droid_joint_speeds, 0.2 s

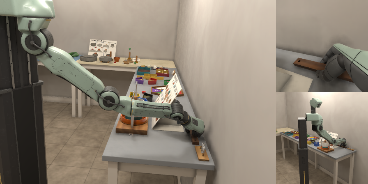R joints -37 46 40 33 -45 6, 640 584 18, -28 53 -80, 88 47 0, 15, tips 21 32 148, 21 79 150, 8 53 82, -13 48 74. Torso joints 653. Base. Camera 1039 -694 632, -50 82 -29, 84 54 5

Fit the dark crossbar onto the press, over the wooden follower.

[0.00, -0.01, 0.04, -0.02, -0.03, 0.02, 1.00, 0.000, 0.000, 0.000, 0.000, 0.000, 0.000, 0.000, 0.000, -0.010, 0.000, 0.003, -0.007, 0.000, 0.000, 0.000, 0.00]
